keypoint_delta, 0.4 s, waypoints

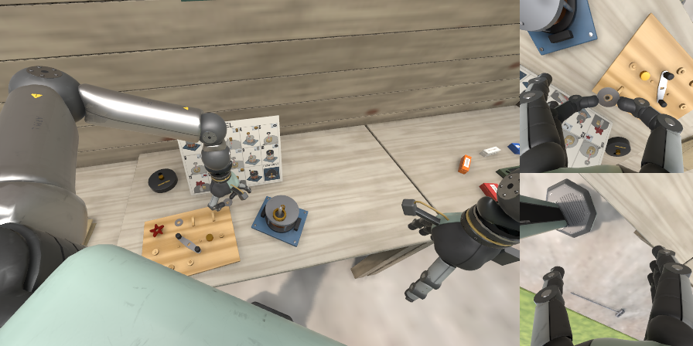R 322 426 121, -1 100 0, 58 1 82, 126, tips 0 -75 145, 23 74 147, 0 74 147, -23 74 147. L -112 616 368, 1 100 0, -68 1 -74, 25, tips 0 24 129, 23 -83 142, 0 -18 131, -23 -83 143. Base. Head 20 51. Camera 1609, 0 78 63, 100 0 0

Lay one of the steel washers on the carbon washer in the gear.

R501500501500501499500501499 L606461485503500521498500478t500495498i500501500m500505498r500500500 B500500500 E499500
